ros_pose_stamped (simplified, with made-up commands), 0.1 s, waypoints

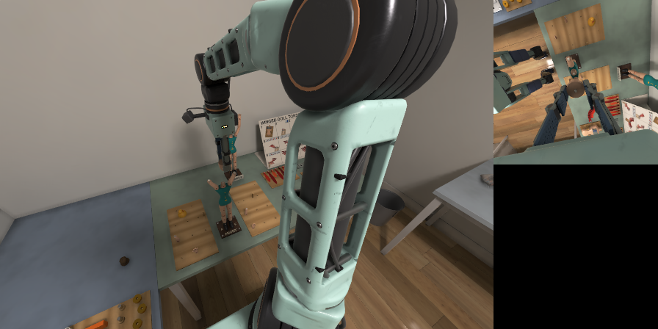R 459 -28 383, 1 -2 -100, 100 0 1, 37. Base. Camera -3 100 766, 70 -32 -64, -41 -91 0
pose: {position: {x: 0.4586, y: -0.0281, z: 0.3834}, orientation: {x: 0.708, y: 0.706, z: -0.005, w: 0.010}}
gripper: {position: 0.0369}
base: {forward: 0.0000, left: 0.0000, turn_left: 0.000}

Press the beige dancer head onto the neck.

pose: {position: {x: 0.4573, y: -0.0164, z: 0.3836}, orientation: {x: 0.709, y: 0.705, z: -0.004, w: 0.007}}
gripper: {position: 0.0000}
base: {forward: 0.0003, left: 0.0000, turn_left: 0.000}
